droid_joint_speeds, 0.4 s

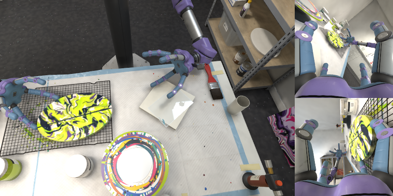R joints -41 67 66 -5 77 -115, 417 -650 870, 87 48 -11, -41 58 -70, 195, tips 0 -108 179, 109 0 178, 0 108 179, -108 0 178. L joints 40 -13 28 117 -106 110, 611 -174 904, -15 -99 5, 14 3 99, 195, tips 0 110 179, 110 0 179, 0 -110 179, -110 0 179. Camera 904 -476 1521, -33 28 -90, 61 79 2

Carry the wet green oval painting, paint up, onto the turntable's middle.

[0.55, -0.25, -0.05, -0.77, 0.00, 0.40, 0.00, 0.000, 0.000, 0.000, -0.003, 0.001, 0.002, 0.000, 0.000, 0.000, 0.000, 0.000, 0.000, 0.00, 0.00, 0.00, 0.00, 0.00, 0.00, 0.00, 0.000, 0.000, 0.000, 0.000, 0.000, 0.000, 0.000, 0.000, 0.000, 0.000, 0.000, 0.000]
